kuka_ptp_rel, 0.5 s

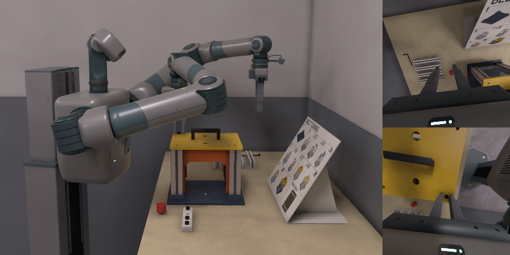R joints 104 -18 -69 104 -73 102 -155, 286 207 217, 0 0 -100, -98 -21 0, 20. L joints 141 55 -127 90 117 -97 40, 564 450 278, 0 0 -100, 21 -98 0, 42. Torso joints 553. Base. Camera 720 -1487 580, -22 96 -20, 97 22 0

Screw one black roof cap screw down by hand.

R: PTP_REL {A1 3.91, A2 1.33, A3 -2.84, A4 -0.06, A5 2.67, A6 -4.70, A7 34.53}
R: GRIP(0.0)
